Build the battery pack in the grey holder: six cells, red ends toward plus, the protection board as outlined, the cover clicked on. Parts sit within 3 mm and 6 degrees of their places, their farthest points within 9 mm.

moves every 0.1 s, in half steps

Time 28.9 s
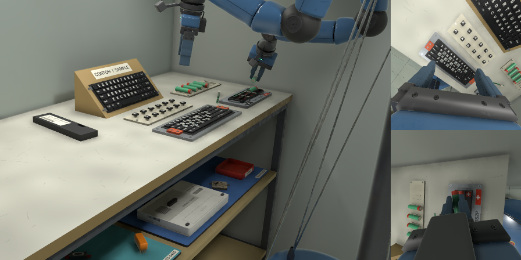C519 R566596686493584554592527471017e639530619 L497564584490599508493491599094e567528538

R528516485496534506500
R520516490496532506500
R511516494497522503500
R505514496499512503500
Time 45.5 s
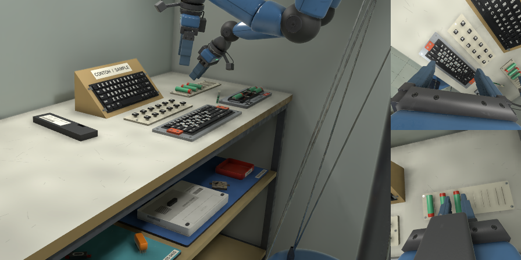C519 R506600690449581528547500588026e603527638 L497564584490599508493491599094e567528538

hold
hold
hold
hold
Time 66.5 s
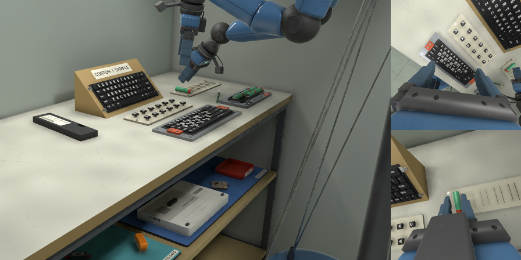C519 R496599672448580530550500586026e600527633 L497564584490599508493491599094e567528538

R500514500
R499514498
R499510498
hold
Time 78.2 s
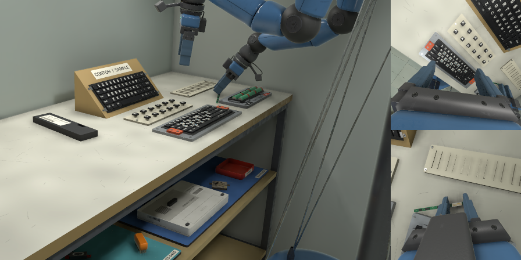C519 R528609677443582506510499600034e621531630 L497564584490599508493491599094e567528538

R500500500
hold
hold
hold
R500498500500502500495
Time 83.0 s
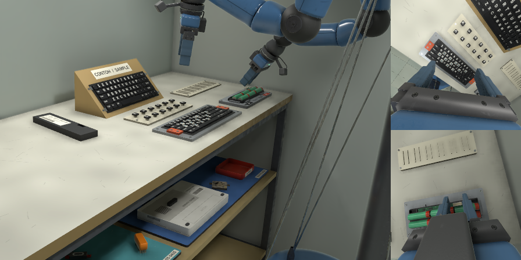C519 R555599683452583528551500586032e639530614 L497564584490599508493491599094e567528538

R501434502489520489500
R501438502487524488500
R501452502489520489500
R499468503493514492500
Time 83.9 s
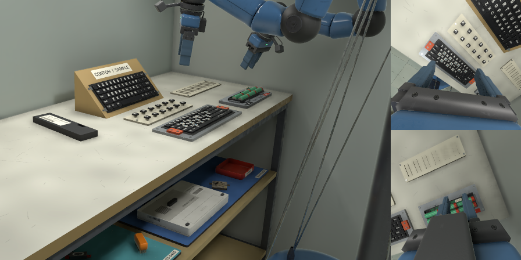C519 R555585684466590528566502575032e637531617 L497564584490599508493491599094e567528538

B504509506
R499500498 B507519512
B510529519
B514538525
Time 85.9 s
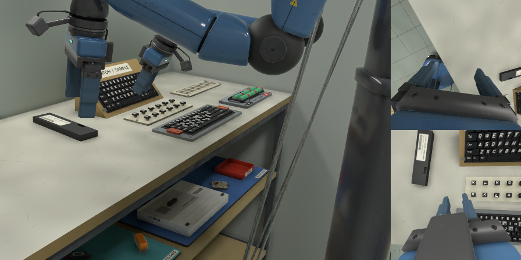C519 R467585569458590513531501595032e569531540 L452564454488599504456491589094e535528440

hold
hold
hold
hold
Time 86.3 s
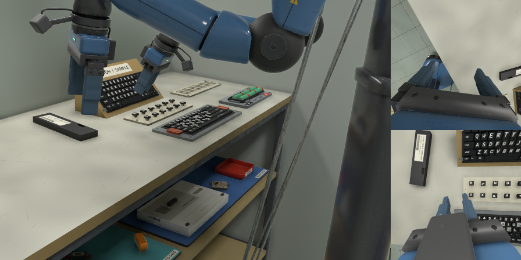C519 R468586571458590512531502595032e570531541 L453564457488599504456491589094e535528440

hold
hold
hold
hold
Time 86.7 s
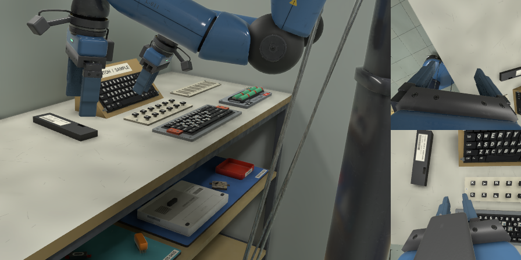C519 R468586570458590512531502595032e569531540 L452564455488599504456491589094e535528440

R494500500498504498537
R480502495498508496500
R454506489498510492500
R433512482496514490500
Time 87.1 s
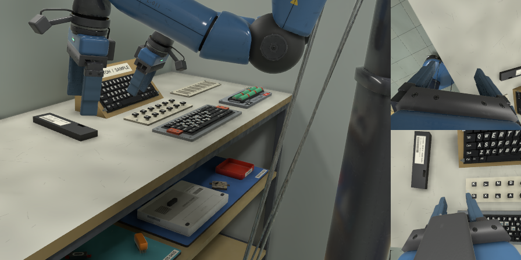C519 R463586569461591513536502593055e563531542 L453564456488599504456491589094e535528440

R415514479494514490500
R407514479494514490500
R405514479496514490500
R407514477496514492500
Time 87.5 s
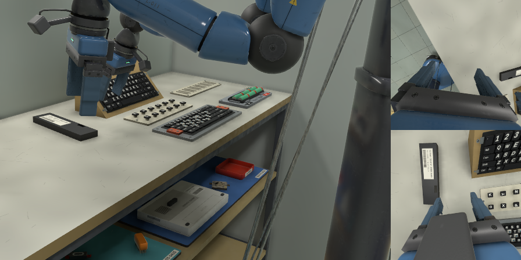C519 R443590564470594514546502589069e540530546 L452564456488599504456491589094e535528440

R407512475496514492500
R409512477496512492500
R413512479494514490500
R425512482494514490500
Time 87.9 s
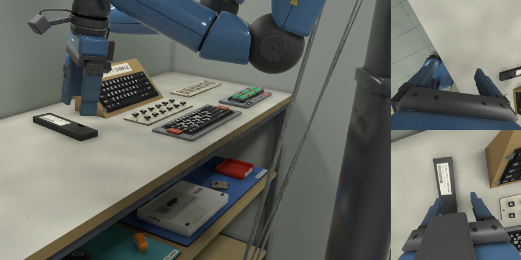C519 R423593559478597514556500583069e514520546 L453564456488599504456491589094e535528440

R450508488496512492500
R478504493496508494500
R494500498498504498500
R502498500500502500500
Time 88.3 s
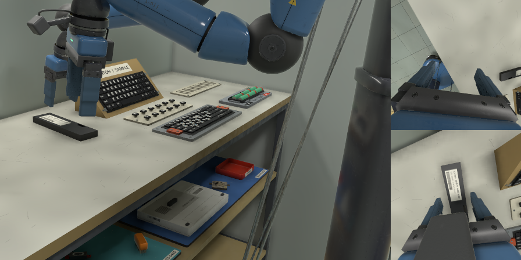C519 R415594558484598513561500579069e501512546 L452564456488599504456491589094e535528440

R504500500
hold
R500502500
R500510500e500512500 L500510500e500510500
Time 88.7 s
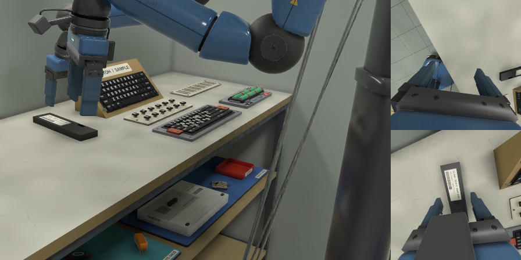C519 R416594558484598513562500579069e501512546 L453564456488599504456491589094e535528440

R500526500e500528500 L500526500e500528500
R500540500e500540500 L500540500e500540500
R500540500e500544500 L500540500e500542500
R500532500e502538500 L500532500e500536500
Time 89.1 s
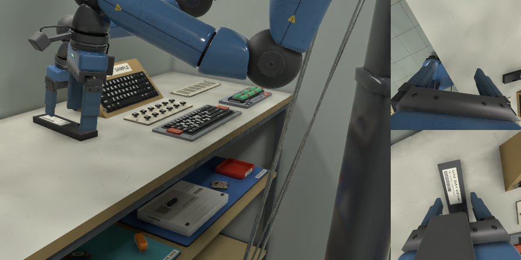C519 R416602558484598513562500579069e501519546 L452572456488599504456491589094e535536440

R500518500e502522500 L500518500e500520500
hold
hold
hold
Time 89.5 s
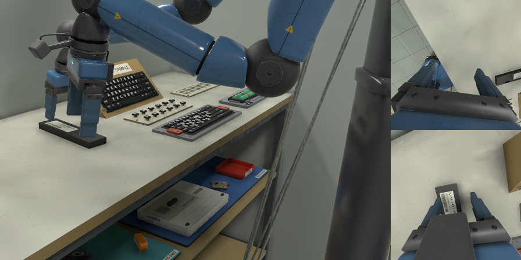C519 R416604558484598513561500579069e501522546 L452574456488599504456491589094e535538440

hold
R502490496
R508480488
R519478471
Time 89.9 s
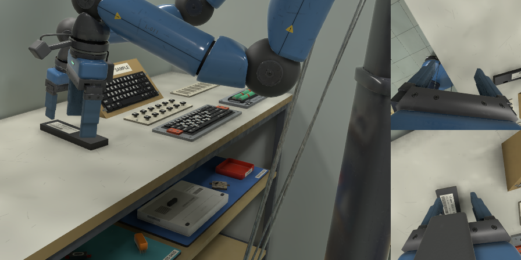C519 R416602556484598513561500579069e503524546 L452574456488599504456491589094e535538440

R527482457
R523498465
R511516484
R502522496
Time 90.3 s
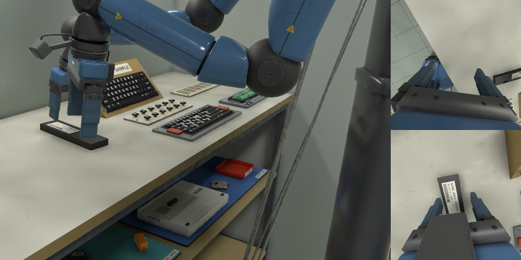C519 R421601550484598513562500579069e508527543 L453574456488599504456491589094e535538440

R500518500
R500510500
R500502500
hold
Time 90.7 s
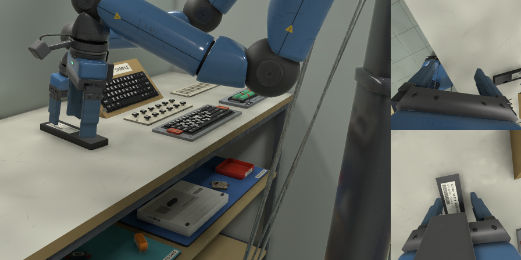C519 R420604550484598513561500579069e508527543 L452574456488599504456491589094e535538440

hold
hold
hold
hold
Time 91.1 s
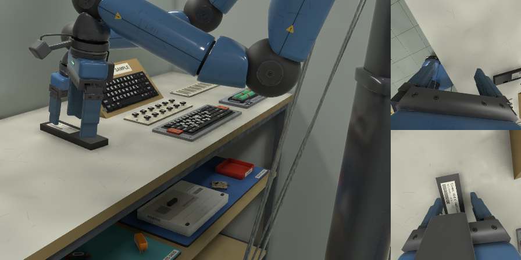C519 R421604550484598513561500579069e508527543 L452574456488599504456491589094e535538440

R500484496
R500472488
R503486482
R503506482
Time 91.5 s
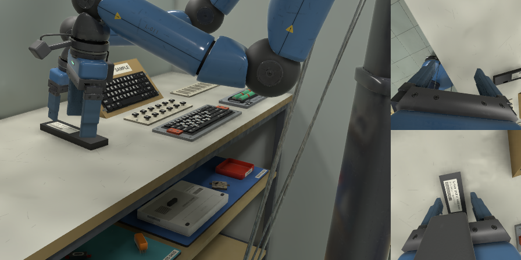C519 R421601547484598513561500579069e509527542 L452574456488599504456491589094e535538440

R500518488
R498518496
hold
R500502500
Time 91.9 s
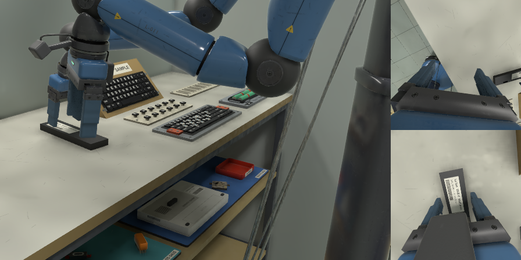C519 R421604546484598513561499579069e508527542 L452574456488599504456491589094e535538440

hold
hold
hold
hold
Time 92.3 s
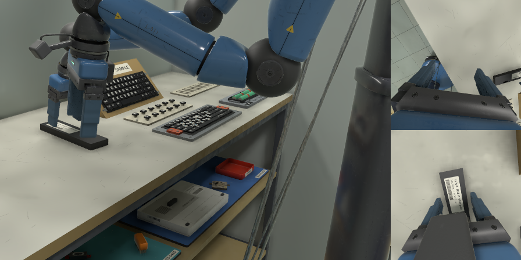C519 R421604546484598513561500579069e508527542 L452574456488599504456491589094e535538440

hold
R508512494
R516524489
R514530490500498500500
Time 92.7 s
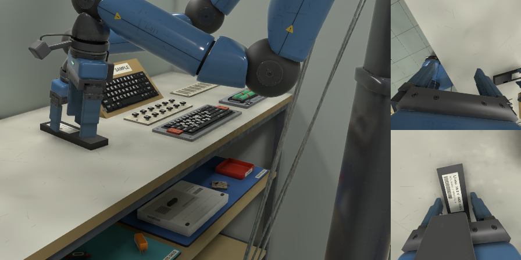C519 R423608544484598513561499579069e509527541 L452574456488599504456491589094e535538440

R506528496
R502516498
hold
R500500500
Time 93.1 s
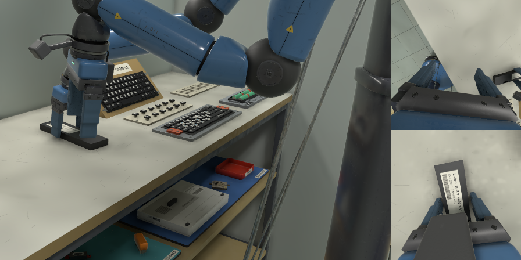C519 R423611544484598513561500579069e508527541 L452574456488599504456491589094e535538440

R500500500498500500483
hold
hold
hold
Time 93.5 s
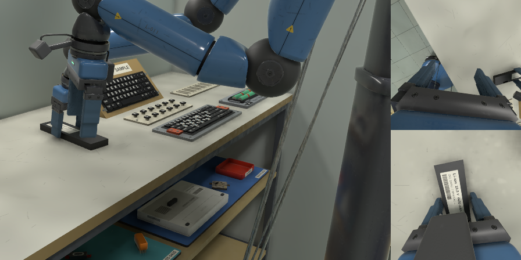C519 R423611544484598512561500579061e508527541 L452574456488599504456491589094e535538440

hold
hold
R502494502500498500500
R502484502500494500493
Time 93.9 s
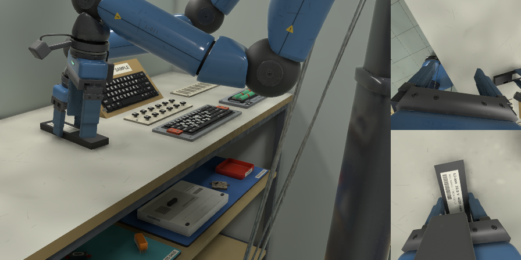C519 R423610544484598512560500580057e509527541 L452574456488599504456491589094e535538440

R512472510500486500504
R527458525500476500500
R547456544500470500500
R564458560500466500500
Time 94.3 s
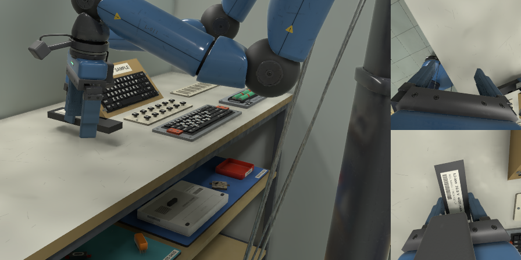C519 R430601551481598509544500590057e519533544 L452574456488599504456491589094e535538440

R574466568500466500500
R578474573502468500500
R578480575502472500500
R578484575500474500500
